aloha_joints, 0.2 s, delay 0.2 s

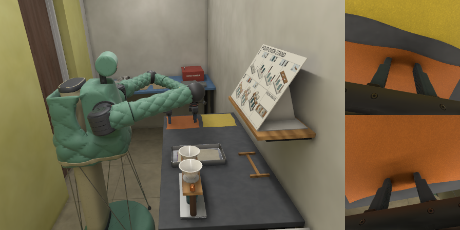R joints 100 -14 -105 101 95 -72 115, 444 379 834, 1 -1 -100, -4 -100 0, 44. L joints 91 68 -100 120 -95 82 -130, 645 371 833, 0 0 -100, -3 -100 0, 43. Torso joints 578. Base. Camera 398 -1450 1626, 4 93 -38, 100 -6 -6
[1.584, 1.193, -1.749, 2.095, -1.660, 1.423, -2.263, 0.39, 1.737, -0.242, -1.835, 1.759, 1.666, -1.249, 2.008, 0.40, 0.578, 0.000, 0.000, 0.000]

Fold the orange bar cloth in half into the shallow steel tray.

[1.581, 1.193, -1.750, 2.093, -1.661, 1.419, -2.265, 0.36, 1.734, -0.244, -1.836, 1.755, 1.667, -1.249, 2.005, 0.35, 0.578, 0.000, 0.000, 0.000]
